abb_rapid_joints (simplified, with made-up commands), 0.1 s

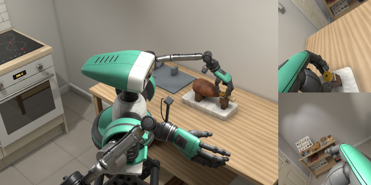R joints 89 123 -33 138 82 -66 119, 346 -399 535, 88 28 -37, 34 -94 8, 96, tips 15 -12 123, 21 106 124, 4 106 125, -13 107 122, -28 104 102. L joints 17 82 -9 96 94 -60 -18, 484 446 158, -1 1 -100, -92 39 1, 29, tips 16 -25 124, 24 -69 125, 6 -69 125, -10 -40 61, -21 -39 56. Torso joints 304. Base. Camera 213 -1267 1325, -9 82 -56, 100 7 -6
T_ROB_R: MoveAbsJ [88.9,122.7,-32.8,137.7,81.7,-65.7,119.2], v10, fine, tool0;
T_ROB_R: g_MoveTo 96.0;
T_ROB_R: Set_thumb [14.9,-12.0,123.1];
T_ROB_R: Set_index [21.1,105.6,124.2];
T_ROB_R: Set_middle [3.9,106.3,125.3];
T_ROB_R: Set_ring [-12.6,106.7,121.6];
T_ROB_R: Set_little [-28.1,104.4,102.2];
T_ROB_L: MoveAbsJ [16.6,82.3,-8.6,96.0,93.5,-60.1,-18.3], v10, fine, tool0;
T_ROB_L: g_MoveTo 29.1;
T_ROB_L: Set_thumb [15.7,-24.7,124.2];
T_ROB_L: Set_index [23.6,-68.7,124.9];
T_ROB_L: Set_middle [6.0,-68.8,125.1];
T_ROB_L: Set_ring [-9.7,-39.6,60.9];
T_ROB_L: Set_little [-21.1,-38.9,55.7];
Set_torso [303.6];
Set_base [0.0,0.0,0.0];

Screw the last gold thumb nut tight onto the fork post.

T_ROB_R: MoveAbsJ [89.0,123.0,-33.5,138.2,81.2,-65.3,119.5], v30, fine, tool0;
T_ROB_L: MoveAbsJ [8.5,91.7,-8.3,104.8,80.2,-50.5,17.1], v400, fine, tool0;
T_ROB_L: g_MoveTo 29.9;
T_ROB_L: Set_thumb [14.7,-24.1,124.2];
T_ROB_L: Set_index [23.6,-68.3,124.9];
T_ROB_L: Set_middle [6.0,-69.8,125.1];
T_ROB_L: Set_ring [-9.7,-39.5,62.9];
T_ROB_L: Set_little [-21.1,-38.9,58.7];
Set_torso [306.6];
Set_base [0.1,0.0,0.0];
